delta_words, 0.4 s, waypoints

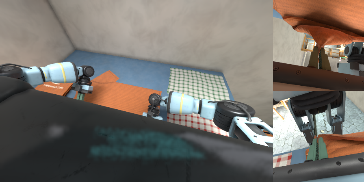R 64 566 92, -23 52 -82, -96 0 27, 4. L -362 513 273, -22 56 -80, 97 1 -26, 6. Base. Head 14 54. Camera 1424, 0 81 58, 100 0 0

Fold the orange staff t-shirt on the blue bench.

R right 3 down 13 away 15 tipnear 2 close 3 L right 10 down 38 away 35 tipnear 2 tipleft 1 open 1 B500500500 E500499
